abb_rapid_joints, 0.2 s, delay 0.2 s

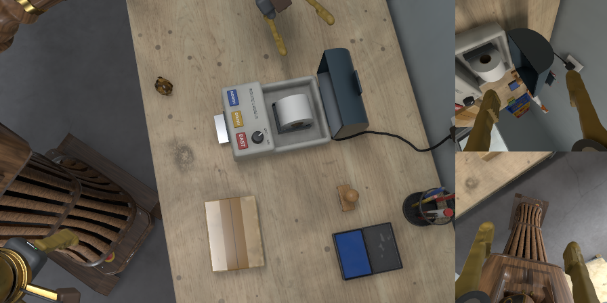R joints 125 7 82 96 124 84 -95, 361 46 1296, 0 0 -100, 0 -100 0, 100. L joints 127 43 -45 77 91 -58 16, 459 666 1122, 78 -9 -62, 44 78 45, 95. Torso joints 575. Camera 556 230 1948, -11 17 -98, 83 56 0
T_ROB_R: MoveAbsJ [125.2,6.7,82.1,96.3,123.7,83.9,-94.8], vmax, fine, tool0;
T_ROB_R: g_MoveTo 100.0;
T_ROB_L: MoveAbsJ [127.0,43.4,-44.7,77.4,91.3,-58.4,16.3], vmax, fine, tool0;
T_ROB_L: g_MoveTo 95.4;
Set_torso [575.5];

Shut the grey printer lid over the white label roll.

T_ROB_R: MoveAbsJ [125.3,6.7,82.1,96.3,123.7,84.0,-94.7], vmax, fine, tool0;
T_ROB_L: MoveAbsJ [119.7,40.9,-42.8,61.4,99.1,-42.5,25.8], vmax, fine, tool0;
